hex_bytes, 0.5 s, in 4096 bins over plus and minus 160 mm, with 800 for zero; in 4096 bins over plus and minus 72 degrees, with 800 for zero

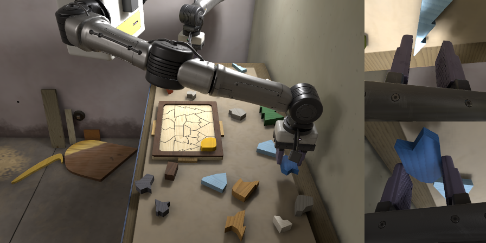R 282 583 602, 0 100 0, -99 0 12, 39. L 34 574 1177, 0 100 0, -95 0 31, 32. Base. Camera 653, 0 61 79, 100 0 0

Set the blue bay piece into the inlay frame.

5E8C266E57FB7FF7D4A57800800800800800800A9B800800800
